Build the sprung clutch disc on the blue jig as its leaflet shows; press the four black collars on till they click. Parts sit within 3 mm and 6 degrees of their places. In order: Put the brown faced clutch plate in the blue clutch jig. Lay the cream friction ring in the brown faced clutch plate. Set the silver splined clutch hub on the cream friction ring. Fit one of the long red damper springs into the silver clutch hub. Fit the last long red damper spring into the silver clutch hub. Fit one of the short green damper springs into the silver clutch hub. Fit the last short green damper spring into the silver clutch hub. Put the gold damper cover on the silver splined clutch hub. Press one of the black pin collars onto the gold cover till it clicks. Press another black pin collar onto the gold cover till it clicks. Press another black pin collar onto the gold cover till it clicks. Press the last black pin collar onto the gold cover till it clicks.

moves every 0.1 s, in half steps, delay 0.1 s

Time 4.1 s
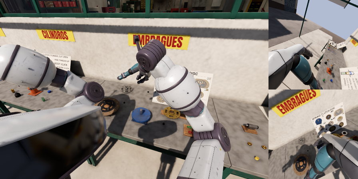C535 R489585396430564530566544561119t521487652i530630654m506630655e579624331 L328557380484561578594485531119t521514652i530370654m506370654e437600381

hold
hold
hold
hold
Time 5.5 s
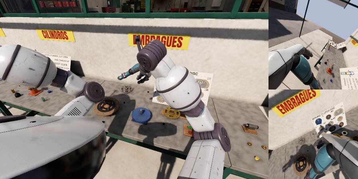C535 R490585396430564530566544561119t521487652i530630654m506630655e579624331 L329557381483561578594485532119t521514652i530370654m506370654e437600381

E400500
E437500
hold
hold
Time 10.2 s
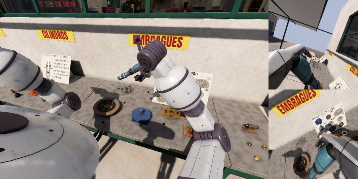C535 R490585396429564530566544561085t521486652i522629653m509554593e579624331 L318533397473549583592538507086t521514652i522371653m509445593e398618385

L509468538492520536500e412536484
L514472543490522537500e409534479
L519478544489524538500e403534473
L522484545486526537500e402530469
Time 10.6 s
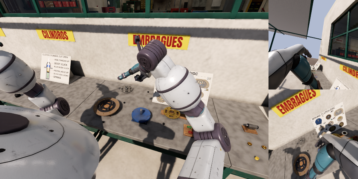C535 R490585396429564530566544561085t521486652i522629653m509554593e579624331 L321527405472548583580560492086t521514652i522371653m509445593e380625382

L526492545484526538500e401528465
L529500546481528537500e405524463
L532508546481528535500e404520456
L533518544478528535500e404516452
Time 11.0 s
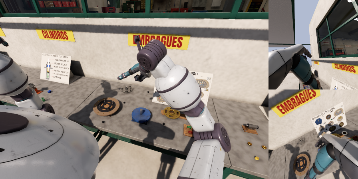C535 R490585396429564530566544561085t521486652i522629653m509554593e579624331 L326526414473552581559576471086t521514652i522371653m509445593e361630375

L534526543476530536500e404512447
L543538543470534537500e405506447
L578554556463540545500e423498455
L631576570453552557500e456494474
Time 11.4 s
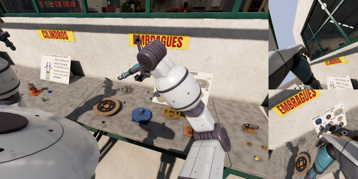C535 R490585396429564530566544561085t521486652i522629653m509554593e579624331 L334532423474560575530579447086t521514652i522371653m509445593e341632365

L673592577449564566500e485490492
L681596571455568563500e489486497
L658594558464564542500e473482487
L628590544473556517500e456484474
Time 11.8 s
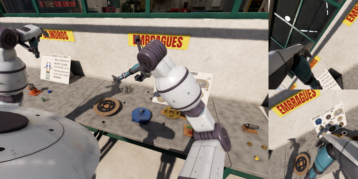C535 R490585396430564530566544561085t521486652i522629653m509554593e579624331 L366551437473572564472558423086t521514652i522371653m509445593e334630361

L607590533474550498500e447486465
L595596524474544489500e447486460
L585602515470538482500e445486457
L575606505467534477500e446486454
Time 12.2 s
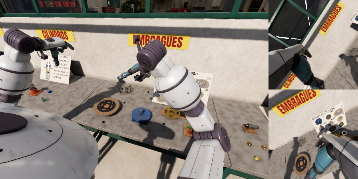C535 R490585396430564530566544561085t521486652i522629653m509554593e579624331 L388570443490583555448543426086t521514652i522371653m509445593e325626355

L562606496463528474500e449484457
L549600490462524473500e451482456
L538594486462518471500e454482457
L529588482461512469500e456480456
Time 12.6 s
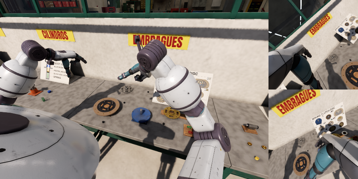C535 R490585396429564530566544561085t521486652i522629653m509554593e579624331 L401591441512594533441534427086t521514652i522371653m509445593e315622347

L520584482461508469500e458480457
L513574482462504468500e461480457
L504566482462500468500e468484462
L499558485463496470500e467484461
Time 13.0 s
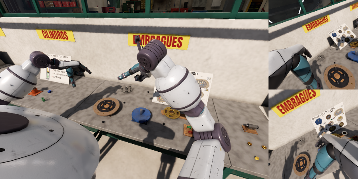C535 R490585396429564530566544561085t521486652i522629653m509554593e579624331 L405607436532594507444525421086t521514652i522371653m509445593e307618338

L493552488466492471500e472482465
L490548490468490474500e472480465
L486542491471490475500e477480469
L482534496472490478500e481486474
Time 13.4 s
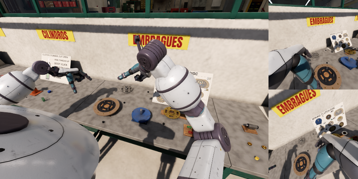C535 R490585396429564530566544561085t521486652i522629653m509554593e579624331 L404617433550586488452515413086t521514652i522371653m509445593e301615331

L480530497475490479500e481486474
L481526499479488482500e485488476
L482524501482488483500e485488476
L484518500483490486500e488486482
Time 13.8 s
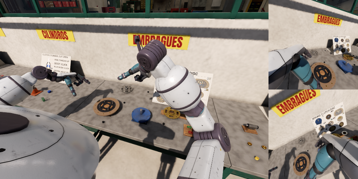C535 R490585396429564530566544561085t521486652i522629653m509554593e579624331 L401623432562575479461507408086t521514652i522371653m509445593e297612326

L486518499485492490500
L488510502489492492500
L490510503492494493500
L494506501495496496500
